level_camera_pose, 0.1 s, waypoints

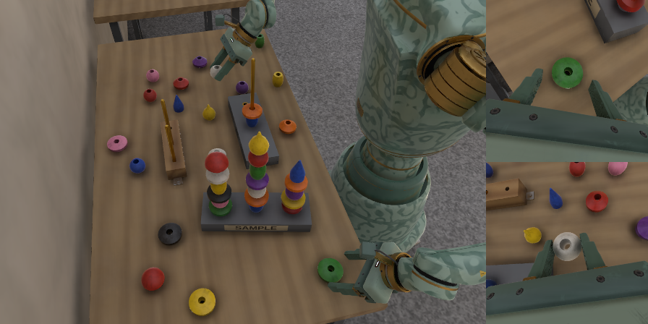R -80 730 933, -61 76 -21, -33 0 94, 41. L 212 784 330, -53 77 34, 54 0 84, 74. Base. Camera 826, 0 78 62, 100 0 0
R480683483439576479467500594041 L553696332447577534554500584074 B500500500

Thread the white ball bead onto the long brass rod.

R487668473440577478466500594038
